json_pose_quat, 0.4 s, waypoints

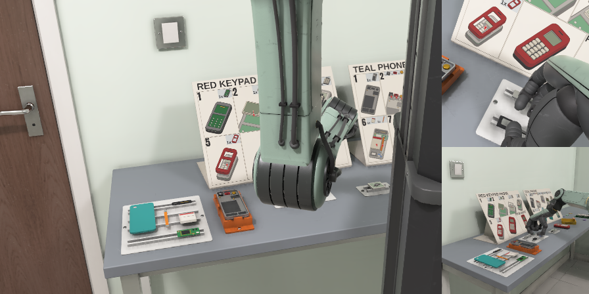R 140 -437 829, 19 9 -98, 41 -91 0, 10, tips 22 36 129, 24 77 131, 8 53 89, -13 48 79. Base. Camera 8 562 1350, 27 -89 -37, -96 -26 -6
{"arm": {"position": [0.140, -0.437, 0.829], "rotation": [0.024, -0.972, -0.211, -0.102], "gripper": 0.010, "thumb": [0.022, 0.036, 0.129], "index": [0.024, 0.077, 0.131], "middle": [0.008, 0.053, 0.089], "ring": [-0.013, 0.048, 0.079]}, "base": [0.000, 0.000, 0.000]}

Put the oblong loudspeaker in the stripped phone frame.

{"arm": {"position": [0.142, -0.436, 0.809], "rotation": [0.024, -0.972, -0.210, -0.102]}}
